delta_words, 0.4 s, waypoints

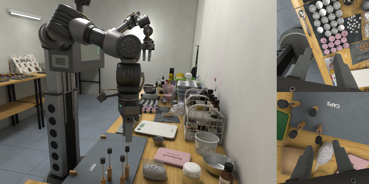R -27 291 570, 0 100 1, -27 -1 96, 35. L 67 91 1443, -1 100 0, 74 0 -67, 40. Base. Camera 461, 1 24 97, 100 -4 0

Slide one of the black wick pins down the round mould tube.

R right 1 down 6 near 9 tipaway 0 L right 0 tipaway 0 B500500500
